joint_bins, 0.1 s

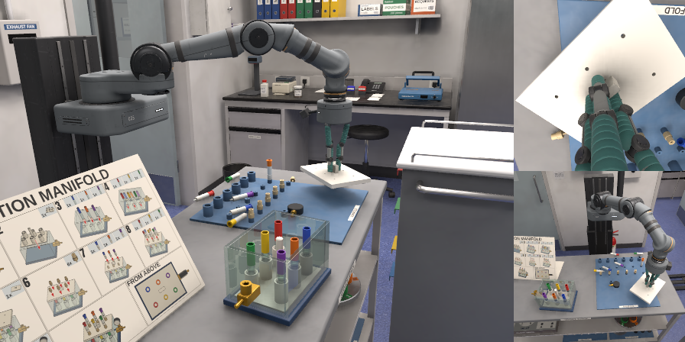R joints -7 -23 71 48 -20 72 -35, 655 271 94, 0 -1 -100, 71 -70 1, 15. Torso joints 897. Base. Camera 971 -992 509, -39 87 -31, 92 40 -3

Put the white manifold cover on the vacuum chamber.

125 131 130 124 127 131 127 18 128 129 108 128
